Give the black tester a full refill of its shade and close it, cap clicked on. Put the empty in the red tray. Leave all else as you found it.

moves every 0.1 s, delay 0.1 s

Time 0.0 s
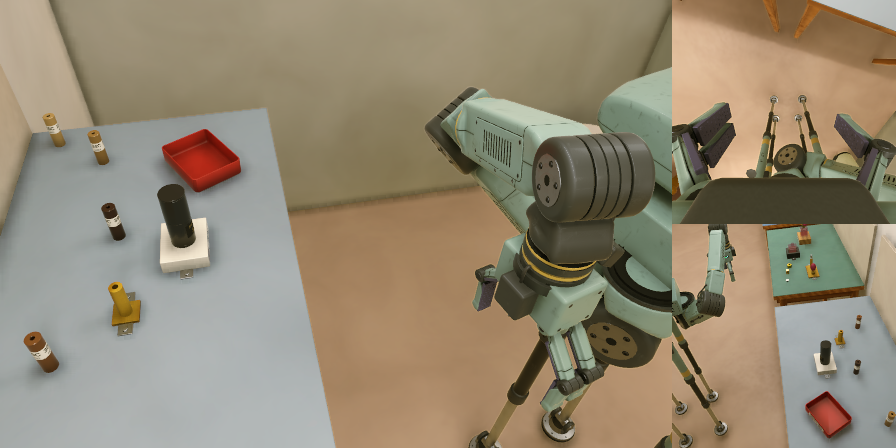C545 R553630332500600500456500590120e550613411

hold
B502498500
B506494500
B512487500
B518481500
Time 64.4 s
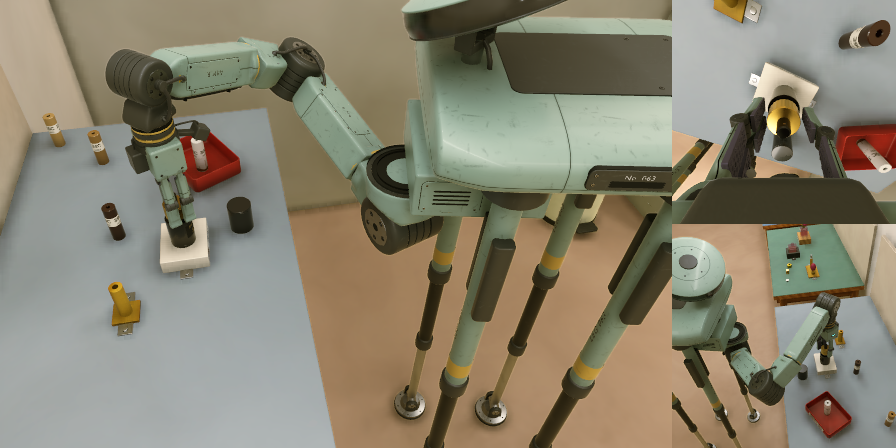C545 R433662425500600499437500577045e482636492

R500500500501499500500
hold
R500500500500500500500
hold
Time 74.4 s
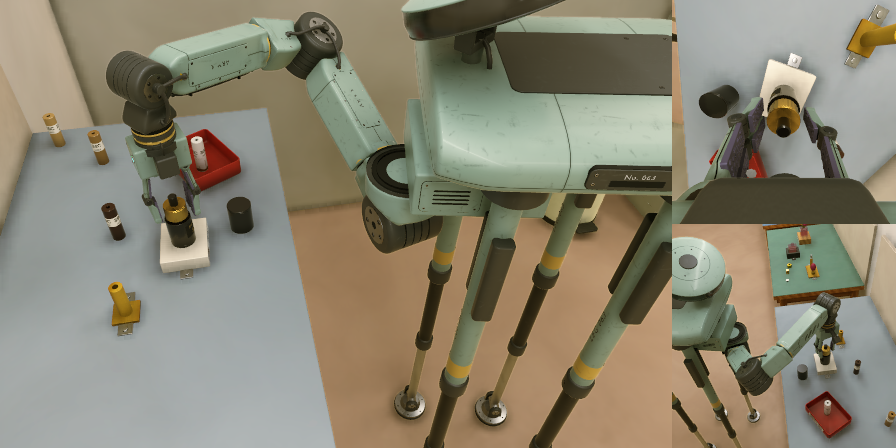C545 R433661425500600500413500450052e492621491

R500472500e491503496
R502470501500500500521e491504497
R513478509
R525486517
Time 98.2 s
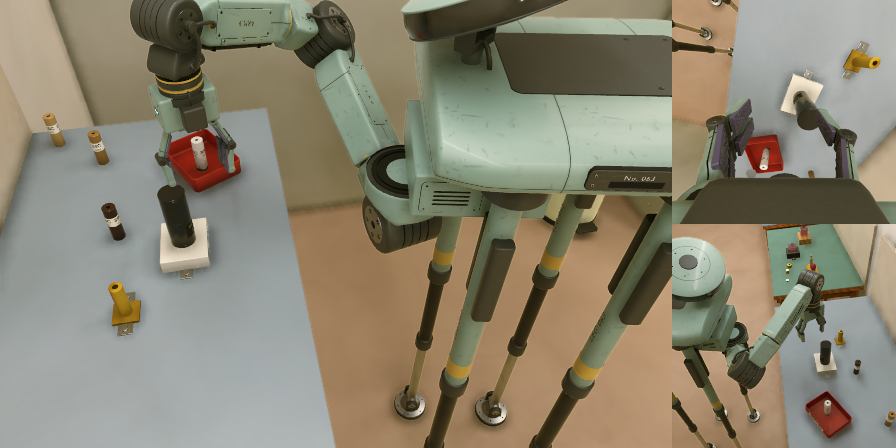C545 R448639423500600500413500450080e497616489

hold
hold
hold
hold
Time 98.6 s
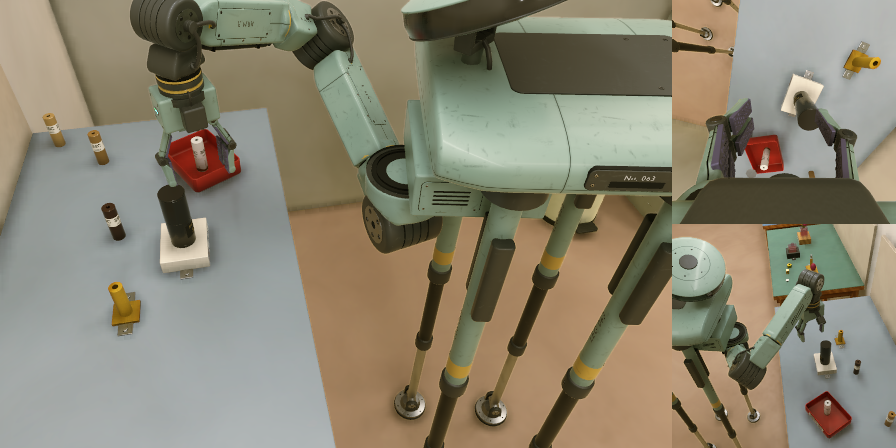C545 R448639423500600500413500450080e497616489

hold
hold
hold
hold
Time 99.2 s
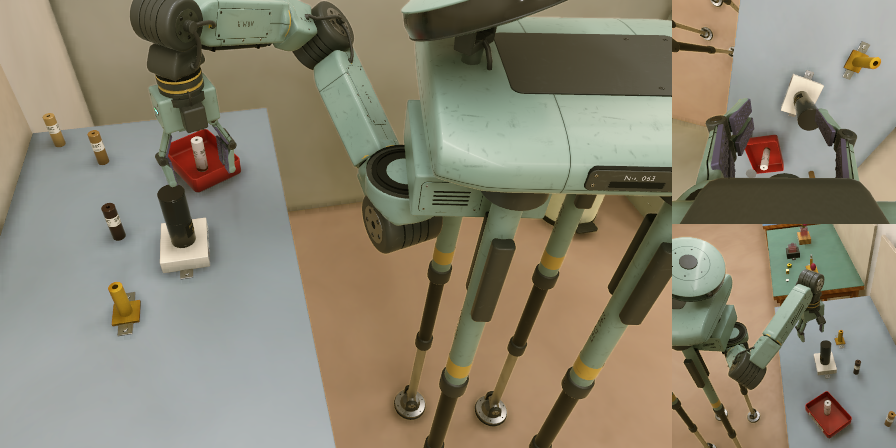C545 R448640423500600500413500450080e497616489

hold
hold
hold
hold
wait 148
done
